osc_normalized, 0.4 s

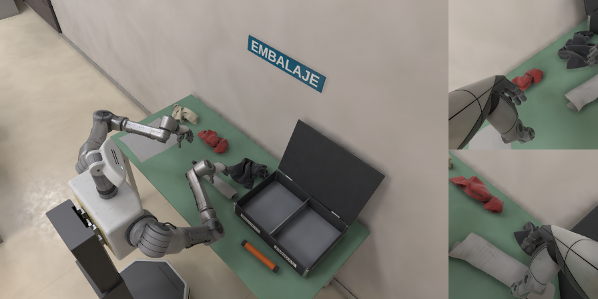R 663 49 77, 5 0 -100, 100 0 5, 76, tips 11 5 134, 25 97 135, 7 97 135, -11 98 131. L 631 301 183, -9 -1 -100, -99 -8 9, 59, tips 12 -13 134, 25 -88 135, 7 -89 135, -11 -89 131. Base. Camera -128 -791 1603, 47 47 -75, 73 -69 2

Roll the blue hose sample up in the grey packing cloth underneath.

[0.008, -0.002, -0.194, 0.002, 0.043, 0.038, -0.41, 0.000, 0.000, 0.000, 0.000, 0.000, 0.000, 0.000, 0.000, 0.000, 0.000, 0.000, 0.000, 0.000, 0.000, 0.000, 0.000, 0.000, 0.000, -0.15, 0.000, 0.000, 0.000, 0.000, 0.000, 0.000, 0.000, 0.000, 0.000, 0.000, 0.000, 0.000, 0.000, 0.000, 0.000]
